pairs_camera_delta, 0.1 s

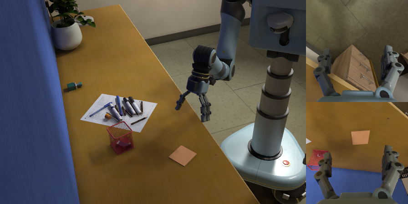R 142 51 1209, -18 94 28, 75 32 -59, 104. L 559 215 1035, 9 77 64, 89 23 -40, 104. Camera 914, -7 -80 -60

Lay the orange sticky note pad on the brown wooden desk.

R: position x=+1 y=-3 z=+1 rotation rx=+0.3 ry=+0.1 rz=-0.1 | L: position x=+0 y=+0 z=+0
